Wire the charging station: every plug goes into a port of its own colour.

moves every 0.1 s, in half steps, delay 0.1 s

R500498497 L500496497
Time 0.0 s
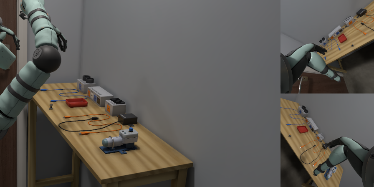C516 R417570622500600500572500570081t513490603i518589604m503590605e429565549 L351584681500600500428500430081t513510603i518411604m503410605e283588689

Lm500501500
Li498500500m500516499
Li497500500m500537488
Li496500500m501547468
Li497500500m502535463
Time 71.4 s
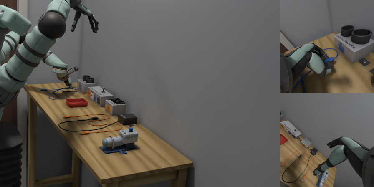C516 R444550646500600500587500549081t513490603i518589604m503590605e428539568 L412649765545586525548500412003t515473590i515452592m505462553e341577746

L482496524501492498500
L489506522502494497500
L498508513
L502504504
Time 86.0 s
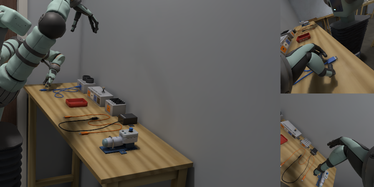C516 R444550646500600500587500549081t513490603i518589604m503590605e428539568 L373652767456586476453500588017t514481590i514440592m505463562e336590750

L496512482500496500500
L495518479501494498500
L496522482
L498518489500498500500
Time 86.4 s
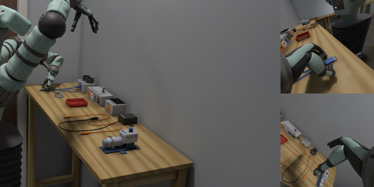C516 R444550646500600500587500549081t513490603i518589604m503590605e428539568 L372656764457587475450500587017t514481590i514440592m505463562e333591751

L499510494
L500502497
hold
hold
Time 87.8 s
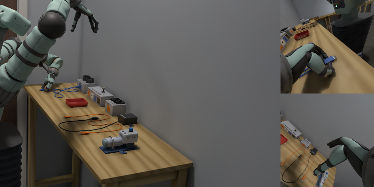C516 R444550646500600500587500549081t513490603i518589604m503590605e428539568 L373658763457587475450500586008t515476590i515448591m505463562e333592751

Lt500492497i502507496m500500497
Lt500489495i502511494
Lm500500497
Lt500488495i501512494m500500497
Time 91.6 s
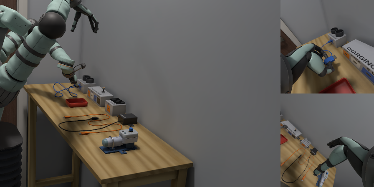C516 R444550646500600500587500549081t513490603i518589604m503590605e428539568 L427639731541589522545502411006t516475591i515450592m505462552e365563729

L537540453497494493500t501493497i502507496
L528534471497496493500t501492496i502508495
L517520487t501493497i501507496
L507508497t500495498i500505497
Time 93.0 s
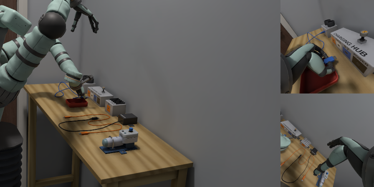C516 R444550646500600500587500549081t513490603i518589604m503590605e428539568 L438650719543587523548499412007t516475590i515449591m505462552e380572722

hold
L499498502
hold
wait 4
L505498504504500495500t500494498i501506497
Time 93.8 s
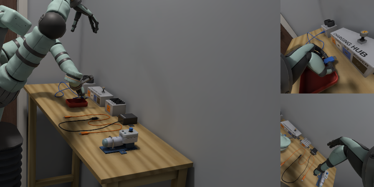C516 R444550646500600500587500549081t513490603i518589604m503590605e428539568 L438650720543587523548499412007t516475590i515449591m505462552e380572722

L514502508507500490500t501492497i502508496
L522504514508502486500
L525504516509502484500t501491497i502509496
L521502512
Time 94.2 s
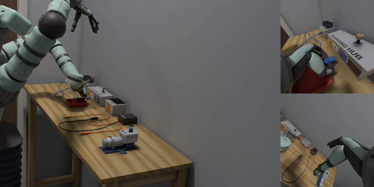C516 R444550646500600500587500549081t513490603i518589604m503590605e428539568 L442651722550582527548499412006t516475590i516450591m505462552e381573722

L511500508502500497500
hold
L502496501501500498500
hold
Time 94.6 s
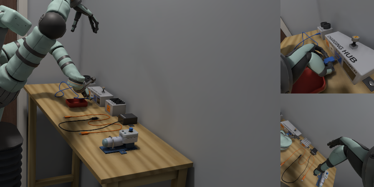C516 R444550646500600500587500549081t513490603i518589604m503590605e428539568 L445651724553580528548500412006t516475591i517450592m505462552e382575721

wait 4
L497498500
L499498502
L502498504
L503496502
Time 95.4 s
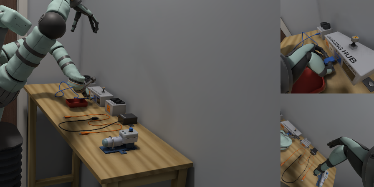C516 R444550646500600500587500549081t513490603i518589604m503590605e428539568 L446651724553580529548500412006t516475591i517450592m505462552e382575721

L503496502
L502496501
hold
L500498503
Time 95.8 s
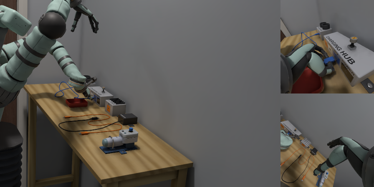C516 R444550646500600500587500549081t513490603i518589604m503590605e428539568 L446651725553580529548500412006t516475591i517450592m505462552e383575721

L502498501
L503498500t502490495i501510494
Lt502488495i501512493
L503496502t502486494i501514492
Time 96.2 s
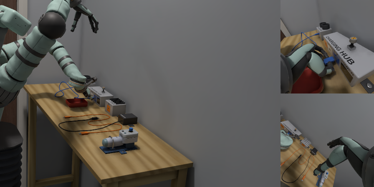C516 R444550646500600500587500549081t513490603i518589604m503590605e428539568 L447651725553580529548500412006t516475591i517450592m505462552e383576721

Lt502485492i500515490
L504498501t503483491i501517489
Lt504481490i503518488
Lt503481490
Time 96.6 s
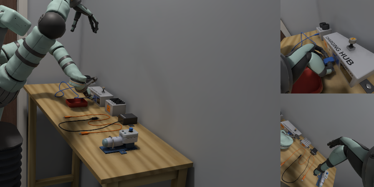C516 R444550646500600500587500549081t513490603i518589604m503590605e428539568 L447651725553580529548500412006t516474591i517450592m505462552e383576721

hold
hold
Lt503478487i505520485
L504498505t503475485i506522483
L508498506t503475484i506522482
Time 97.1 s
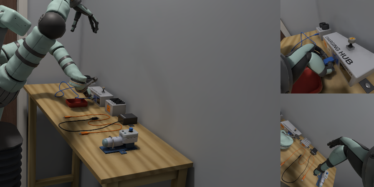C516 R444550646500600500587500549081t513490603i518589604m503590605e428539568 L447651725553580529548500412006t516475591i515450592m505462552e383576721

L511498508i506523482
L514500508
L516500509
L516500509
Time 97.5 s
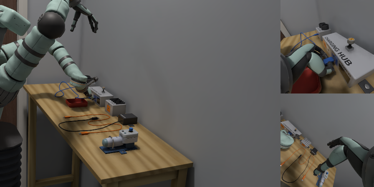C516 R444550646500600500587500549081t513490603i518589604m503590605e428539568 L448651725553580529548500412006t516475591i515450592m505462552e383576720

L513500507
hold
hold
L506498502
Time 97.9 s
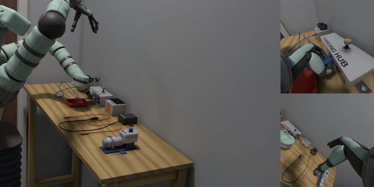C516 R444550646500600500587500549081t513490603i518589604m503590605e428539568 L450651726553580529548500412006t515474591i515450592m505462552e384577720

hold
hold
L508498503
L511498505
hold
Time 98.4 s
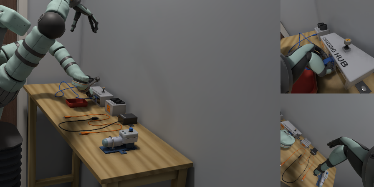C516 R444550646500600500587500549081t513490603i518589604m503590605e428539568 L450651727553580529548500412006t515474591i515449592m505462552e384577720

L512498504
hold
Lt504475483
hold
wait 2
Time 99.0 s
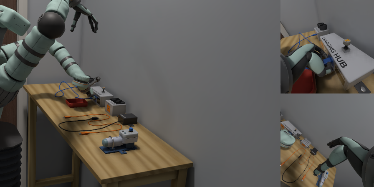C516 R444550646500600500587500549081t513490603i518589604m503590605e428540568 L451651727553580529548500412006t513474591i515449592m505462552e384577720

L512498504
hold
L512498504
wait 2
L504498501t503486493i503514492
L498498499t501500500i500501500
L494498498t500501500i500499500
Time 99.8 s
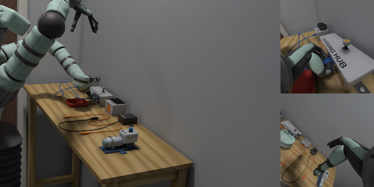C516 R444550646500600500587500549081t513490603i518589604m503590605e428540568 L451651727553580529548500412006t513474591i515449592m505462552e384577720

L492496497t500502500i500498500
L492492497t500503500i500498500
L490486497t500503500i500498500
L484472496498498499500t500507500i499492499m500501504
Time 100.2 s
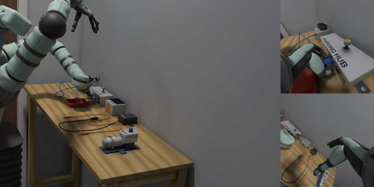C516 R445550646500600500587500549081t513490603i518589604m503590605e428539568 L450650726553580529548500412010t513477591i515447593m505462552e384576720

L477458494495496496500t500505500i499493499m500502506
L470448491488488489500t501503500m500502506
L465440494480478480500t501500500i500499500m500500505
L462440502470466473500m500499504
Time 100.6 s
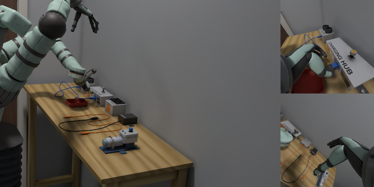C516 R444550646500600500587500549081t513490603i518589604m503590605e428539568 L446642725555579527551494414017t513482591i514440592m505464558e378570723

L461444506461454465500
L461456509455444463500m500500502
L463464510451438465500
L466470510453436469500
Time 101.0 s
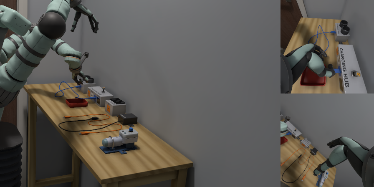C516 R444550646500600500587500549081t513490603i518589604m503590605e428539568 L438631726565571527570458442017t513481591i514440592m505463562e365568732

L466478510454434474500
L464484509454430479500
L467488508455430484500
L471492509461438489500
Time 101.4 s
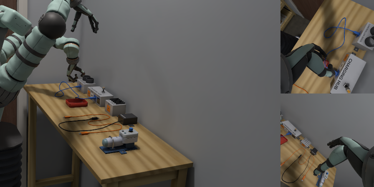C516 R444550646500600500587500549081t513490603i518589604m503590605e428539568 L429626729562569537571431509017t513481591i514440592m505464562e355573740

L477494508467448494500
L483496503477462498500
L490498500486476499500
L494498501
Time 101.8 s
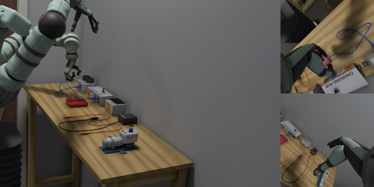C516 R444550646500600500587500549081t513490603i518589604m503590605e428539568 L425625731552575541559434546017t513481591i514440592m505464562e349577744

hold
L500496497500500500500
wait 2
B499494500
B497484500
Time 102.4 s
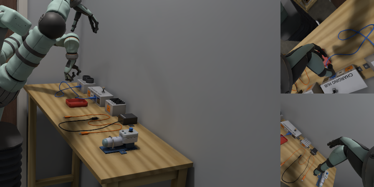C516 R444550646500600500587500549081t513490603i518589604m503590605e428539568 L424625731550576541557435551017t513481591i514440592m505464562e349578744

B495473500
B492463499
L501494488 B490454499
B490447499
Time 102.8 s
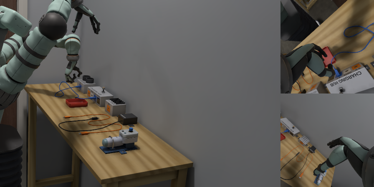C516 R448550636500600499587500549081t513490603i518589604m503590605e431540556 L428626721550576541557435551017t513481591i514440592m505464562e353577733

B489442499
B488439500
B487438500
B488438499
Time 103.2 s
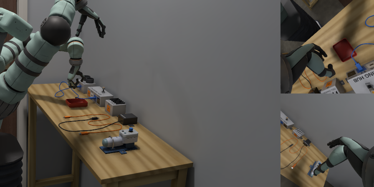C516 R456550611500600500587500549081t513490603i518589604m503590605e439539532 L436626696550576541557435551017t513481591i514440592m505464562e361578709

B488441499
B489446499
B491453499
B492461499
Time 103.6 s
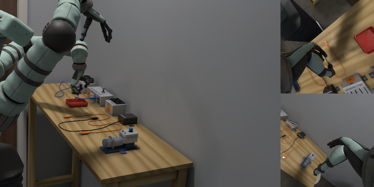C516 R465550584500600500587500549081t513490603i518589604m503590605e447539506 L445625669550576541557435550017t513481591i514440592m505464562e369578683

B494470500
B496481500
B499492500
hold
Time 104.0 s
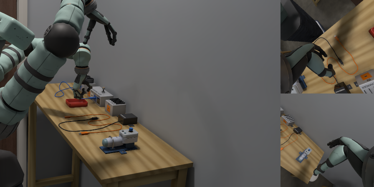C516 R469550570500600500587500549081t513490603i518589604m503590605e452539493 L449625655550576541557435550017t513481591i514440592m505464562e374578670

hold
hold
hold
hold
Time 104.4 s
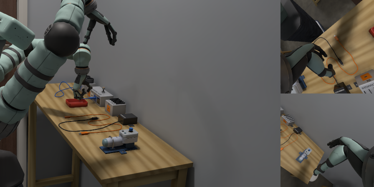C516 R469550572500600499587500549081t513490603i518589604m503590605e452539493 L449626657550576541557435551017t513481591i514440592m505464562e374578670

hold
hold
hold
L492504501494492501500
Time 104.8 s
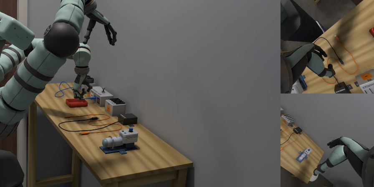C516 R469550571500600500587500549081t513490603i518589604m503590605e452539492 L449625656550576541557435550017t513481591i514440592m505464562e374578670

L485510504489480502500
L475520507482466504500
L467528511471452509500
L462534515465438514500
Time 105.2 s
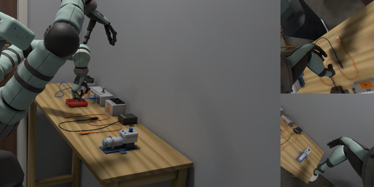C516 R469550571500600500587500549081t513490603i518589604m503590605e452539493 L446629657543580541549441564017t513481591i514440592m505464562e372580671

L461536516462428519500
L466532517460428525500
L471530516459430530500
L474528516461432536500
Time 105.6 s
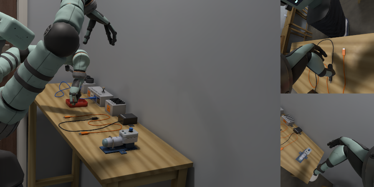C516 R469550571500600500587500549081t513490603i518589604m503590605e452539492 L437637661510595529514470594017t513481591i514440592m505464562e367587674

L474528516462434542500
L478528514464440543500
L479530512468448541500
L484530508475462534500
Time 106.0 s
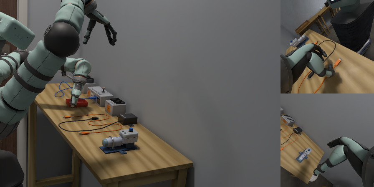C516 R469550571500600500587500549081t513490603i518589604m503590605e452539492 L431644663473596495469496595017t513481591i514440592m505464562e367594676

L488528506484474525500
L492520501492488514500
L497512498498496503500
L500506497
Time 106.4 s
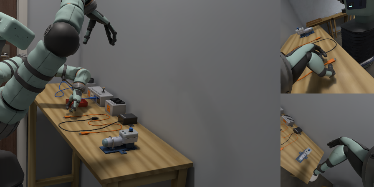C516 R469550571500600500587500549081t513490603i518589604m503590605e452539492 L427650665457587475450500586017t513481591i514440592m505464562e368599676

L500500497500500500500
hold
L500498497
hold
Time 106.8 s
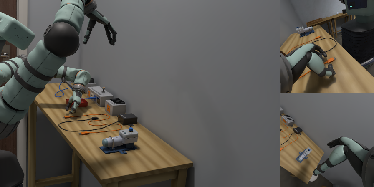C516 R469550571500600500587500549081t513490603i518589604m503590605e452539492 L428652665457586474449500586017t513481591i514440592m505464562e369600676

hold
L498496496
hold
L498498496
L497504490
L497510483
L498516482
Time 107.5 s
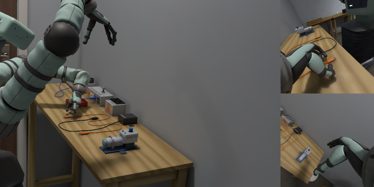C516 R469550571500600500587500549081t513490603i518589604m503590605e452539492 L427653664457587474449500586017t513481591i514440592m505464562e368601676

L498520482
L499518487
L499512494
hold
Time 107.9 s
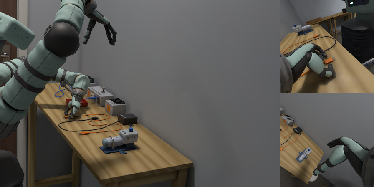C516 R469550571500600500587500549081t513490603i518589604m503590605e452539493 L427657661457587474449500586017t513481591i514440592m505464562e368603676

hold
hold
Lt500497500i500503500
Lt500495500i500505500
hold
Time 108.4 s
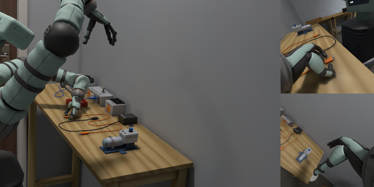C516 R469550571500600500587500549081t513490603i518589604m503590605e452539493 L427658661457587474449500586016t514481590i514441591m505464562e368603676

Li501505500
Li501505500
Lt500498500
Lt499497500i500505500
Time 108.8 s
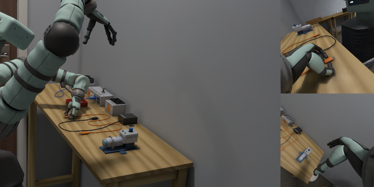C516 R469550571500600500587500549081t513490603i518589604m503590605e452539493 L427658661457587474449500586010t515478590i515447591m505464562e368603676

Lt499496500i500504500
Lt499496500i500504500
Lt500496500i501504500
Lt499499499i500502499
Lt500494497i501506496m500500498
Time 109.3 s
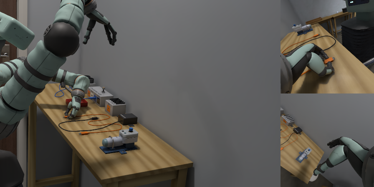C516 R469550571500600500587500549081t513490603i518589604m503590605e452539493 L427658661457587474449500586004t515474590i515452592m505464562e368603676

Lt501490495i502509494m500500497
Lt501489495i502510494
Lt501488495i502511494m500500497
Lm500500497
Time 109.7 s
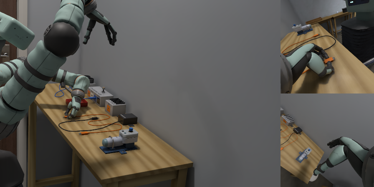C516 R469550571500600500587500549081t513490603i518589604m503590605e452539493 L427658661457587474449500586003t515474590i517452591m505464560e368603676

Li501512493
Lm500500497
hold
hold
L498496499m500500498
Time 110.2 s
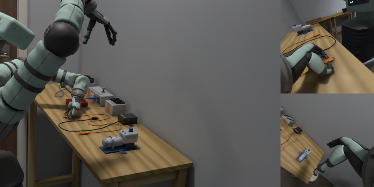C516 R469550571500600500587500549081t513490603i518589604m503590605e452539493 L427658661457587474449500586003t515474590i516452591m506464555e368603676

L498488499503502500500
L500474497504506495500t500490495i502510494m500499498
L502460497506510492500t500493498i501507497e502474497
L507450500513520482500t500495498i501506497m500499499
